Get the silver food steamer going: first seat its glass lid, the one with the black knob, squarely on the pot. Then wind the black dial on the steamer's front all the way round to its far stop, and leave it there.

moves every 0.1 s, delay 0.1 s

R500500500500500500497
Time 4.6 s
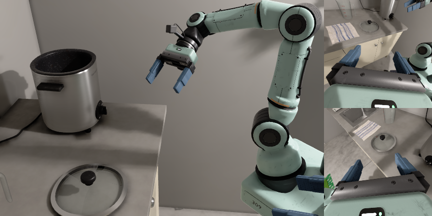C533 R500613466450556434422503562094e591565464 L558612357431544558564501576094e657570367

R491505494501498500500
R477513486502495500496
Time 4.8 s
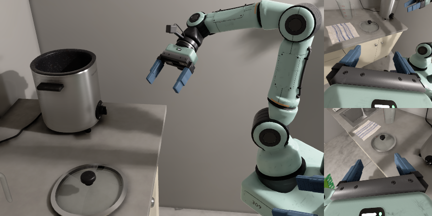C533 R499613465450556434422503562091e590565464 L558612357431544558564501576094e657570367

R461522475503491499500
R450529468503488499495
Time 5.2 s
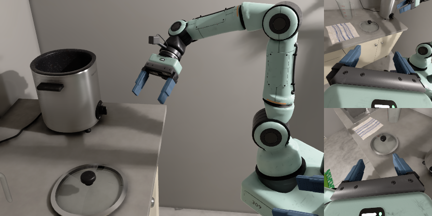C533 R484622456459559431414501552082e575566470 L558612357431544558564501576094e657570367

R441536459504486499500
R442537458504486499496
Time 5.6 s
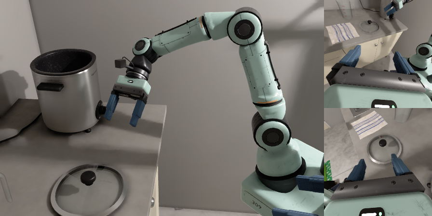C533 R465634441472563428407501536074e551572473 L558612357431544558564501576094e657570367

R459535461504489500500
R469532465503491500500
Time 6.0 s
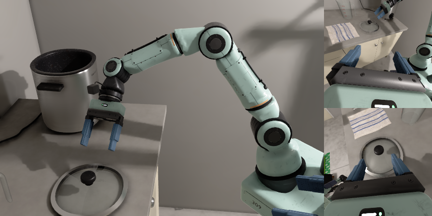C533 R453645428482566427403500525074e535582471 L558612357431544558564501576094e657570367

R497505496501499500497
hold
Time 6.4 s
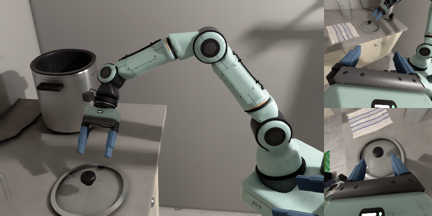C533 R452646427483567428403500524071e533583471 L558612357431544558564501576094e657570367

hold
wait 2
R496510489
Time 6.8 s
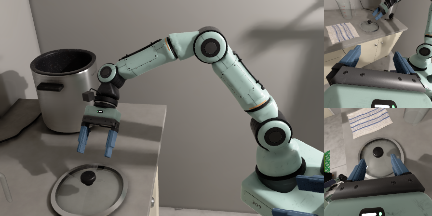C533 R452646427483567428403500524071e533583471 L558612357431544558564501576094e657570367

R493519478499500501495
R492527469
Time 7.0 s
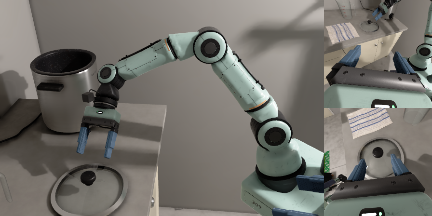C533 R451649424482566427403500524069e532584470 L558612357431544558564501576094e657570367

R492527469500500500493
R493523474
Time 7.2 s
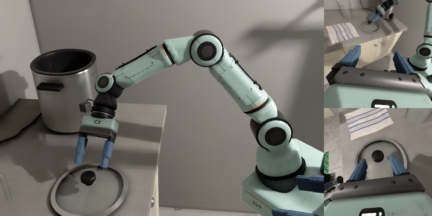C533 R450653419482566427403500523062e529586469 L558612357431544558564501576094e657570367

R495517480500500500500
R497510488
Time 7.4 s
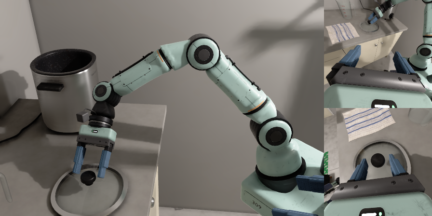C533 R449657415483566427403500524062e527587468 L558612357431544558564501576094e657570367

hold
hold
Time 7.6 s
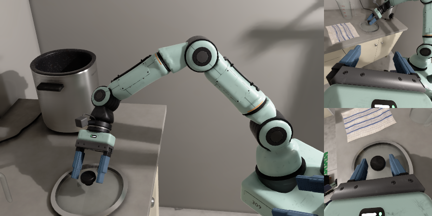C533 R449658414482566427403500523062e526588467 L558612357431544558564501576094e657570367

R500500500500500500460
R500500501500500500460
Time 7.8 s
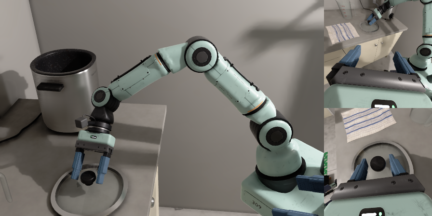C533 R449658413482566427403500523048e526588467 L558612357431544558564501576094e657570367

R500500501500500500460
R500500501500500500490
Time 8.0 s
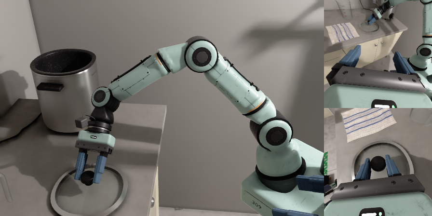C533 R449658414482566427403500523043e526588467 L558612357431544558564501576094e657570367

R500500501500500500490
R500500501500500500490
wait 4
R499497500 L500497500
R498489499e499488497 L499489499e498490500
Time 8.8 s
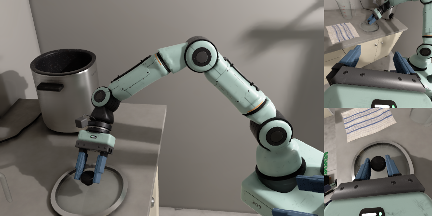C533 R449658414482566427403500523043e526588467 L558612357431544558564501576094e657570367

R497479498e497476495 L498480499e498479501
R497471497e496465493 L498475498e497471500
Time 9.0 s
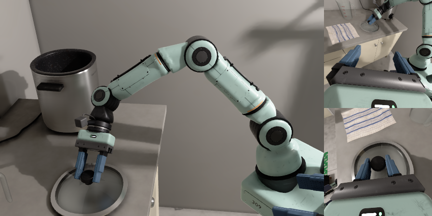C533 R449655414482566427403500523043e526585467 L558608357431544558565501576094e656567368

R499476498e496466493 L499480498500500500500e498473501
R502488501e498477494 L501489500e499482502
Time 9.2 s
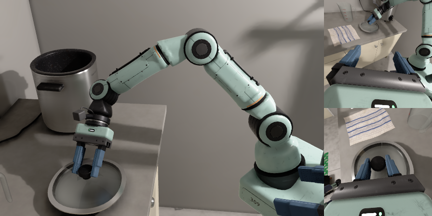C533 R448650413482566427403500523043e525579465 L557604356431544558564501577094e656562368

R504496503 L503497503
R504500504
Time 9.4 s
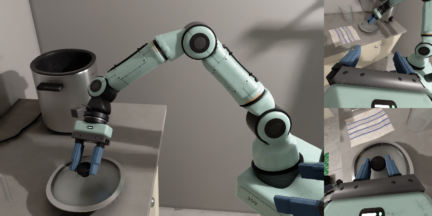C533 R448650413483566427403500523043e525576464 L557604357431544558565501576094e656560368

L503500502500500500500
hold
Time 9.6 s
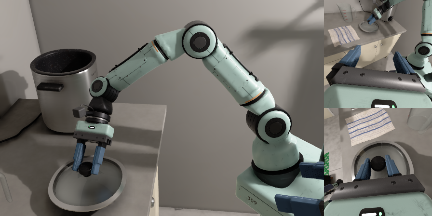C533 R449650414483566427403500523043e525576464 L558604357431544558565501576094e656560368

L499499498
hold
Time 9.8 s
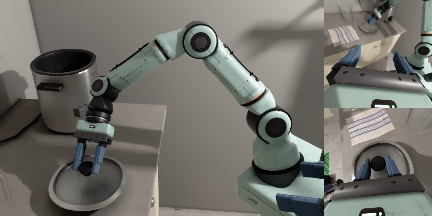C533 R449650414483566427403500523043e525576464 L558604357431544558565501576094e656560368

R499490505
R497480512
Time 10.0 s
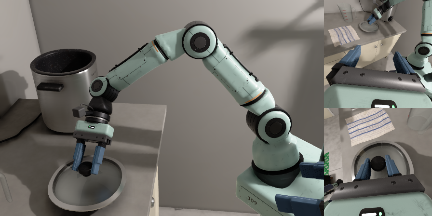C533 R449649414483566427403500523043e525576464 L558604357431544558565501576094e656560368

R492467520500505500500
R489459525500511500500
